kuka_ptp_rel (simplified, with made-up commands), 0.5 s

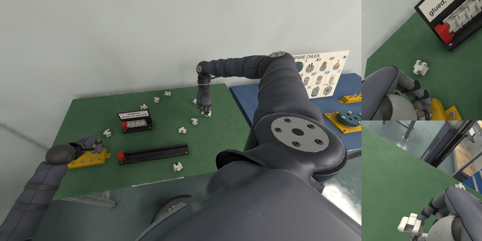R joints 77 66 -104 73 116 -94 -136, 394 -460 85, -6 -6 -100, -77 64 1, 10, tips 16 29 124, 15 63 125, 6 45 63, -10 42 57, -22 42 51. L joints 36 28 -52 94 31 -61 19, 570 94 44, 3 3 -100, -87 49 -2, 2, tips 15 -36 125, 24 -53 126, 7 -52 126, -10 -40 66, -21 -39 60. Torso joints 769. Base. Head -39 54. Camera 108 -46 651, 46 -37 -81, -63 -78 0

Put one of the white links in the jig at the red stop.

R: PTP_REL {A1 -4.37, A2 4.62, A3 5.43, A4 19.64, A5 5.53, A6 22.50, A7 23.28}
R: GRIP(0.0)
L: PTP_REL {A1 0.60, A2 0.22, A3 0.30, A4 1.08, A5 0.51, A6 -1.34, A7 0.19}
L: GRIP(0.6)
L: SET_thumb({thumb_x 0.0, thumb_y -2.8, thumb_z 0.2})
L: SET_index({index_x -0.9, index_y 3.6, index_z -0.3})
L: SET_middle({middle_x -0.1, middle_y 2.7, middle_z 0.2})
L: SET_ring({ring_x 0.1, ring_y 0.1, ring_z -4.7})
L: SET_little({little_x 0.6, little_y -0.3, little_z -4.3})
